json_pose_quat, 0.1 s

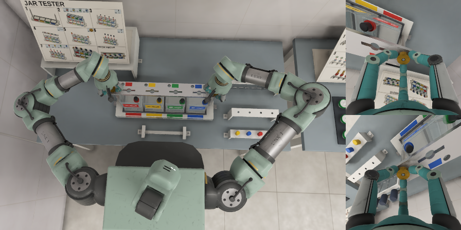R 449 -226 238, 0 0 -100, 91 42 0, 28, tips 0 -22 147, 19 11 146, -19 11 147. L 451 229 238, 0 0 -100, -76 65 0, 28, tips 0 22 147, 19 -11 147, -19 -11 147. Base. Camera 80 -44 1283, 24 0 -97, 3 -100 0
{"right": {"position": [0.449, -0.226, 0.238], "rotation": [0.001, 0.538, 0.843, 0.001], "gripper": 0.028, "thumb": [0.000, -0.022, 0.147], "index": [0.019, 0.011, 0.146], "middle": [-0.019, 0.011, 0.147]}, "left": {"position": [0.451, 0.229, 0.238], "rotation": [0.000, 0.420, -0.908, 0.000], "gripper": 0.028, "thumb": [0.000, 0.022, 0.147], "index": [0.019, -0.011, 0.147], "middle": [-0.019, -0.011, 0.147]}, "base": [0.000, 0.000, 0.000]}

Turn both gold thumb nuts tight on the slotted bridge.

{"right": {"position": [0.449, -0.226, 0.237], "rotation": [0.000, 0.595, 0.804, 0.000], "gripper": 0.011, "thumb": [0.000, -0.021, 0.146], "index": [0.015, 0.008, 0.146], "middle": [-0.018, 0.010, 0.146]}, "left": {"rotation": [0.001, 0.353, -0.936, -0.001], "gripper": 0.023, "thumb": [0.000, 0.023, 0.147], "index": [0.015, -0.009, 0.146], "middle": [-0.017, -0.010, 0.146]}}
